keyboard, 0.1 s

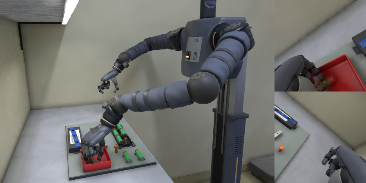R -170 323 1325, 0 100 0, -95 0 -31, 37, tips 15 11 113, 15 83 114, 7 44 74, -10 40 66, -21 39 60. L -167 439 785, 0 100 0, 89 0 46, 15, tips 15 -26 124, 15 -68 126, 7 -43 73, -10 -41 66, -22 -40 58. Base. Camera 477, 0 23 97, 100 1 0

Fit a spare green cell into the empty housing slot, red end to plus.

L> d6 r10 w2 x2 thumb 1 -2 -1 index 0 3 0 little 1 1 1
